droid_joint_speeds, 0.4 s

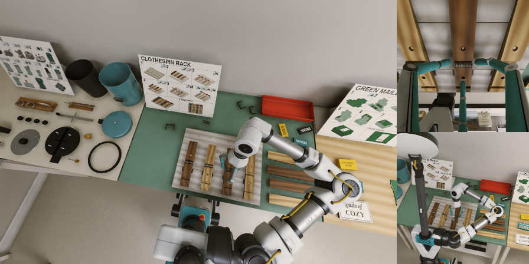R joints 114 49 -83 119 -65 102 15, 387 -132 865, -26 1 -96, -49 -86 13, 62, tips 0 -37 199, 32 19 200, -32 18 199. Torso joints 151. Base. Camera 280 3 1634, 35 7 -93, 18 -98 -1

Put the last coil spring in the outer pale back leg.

[0.16, -0.28, -0.11, -0.43, 0.04, 0.03, 0.81, 0.64, 0.000, 0.000, 0.000, 0.000, 0.000, 0.000, 0.000, 0.000, 0.000, 0.000, 0.000, 0.000, 0.000]
